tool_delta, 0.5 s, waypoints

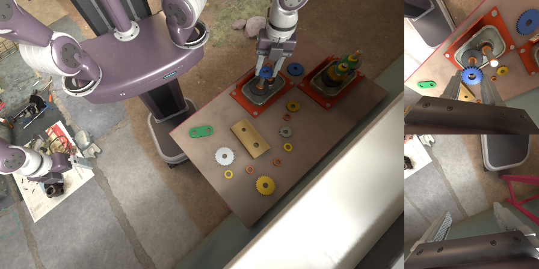R -485 591 89, 0 100 0, 91 0 42, 94. L 165 493 387, -2 99 -14, 99 0 -17, 43. Base. Camera 1453, -8 94 34, 100 8 0

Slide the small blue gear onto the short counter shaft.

R500500500 L502500510500499500490 B500500500
